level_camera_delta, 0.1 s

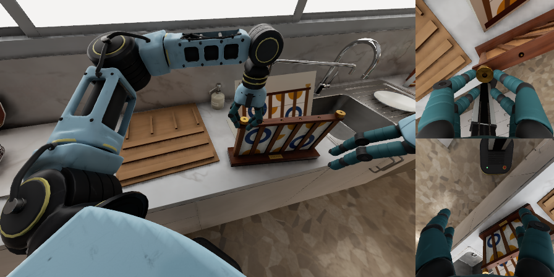R 305 228 117, 0 100 0, -85 0 52, 112, tips 19 -66 131, 19 66 131, -19 66 131, -19 -66 131. L 120 316 350, 1 100 0, 94 -1 -33, 25, tips 19 21 132, 19 -21 132, -19 -17 131, -19 18 131. Base. Head 32 49. Camera 1481, 0 75 66, 100 0 0

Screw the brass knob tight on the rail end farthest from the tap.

R500500500i500500500m500500500 L497501501500516500485t500493496i500511495m500508495r500492496 B500500500
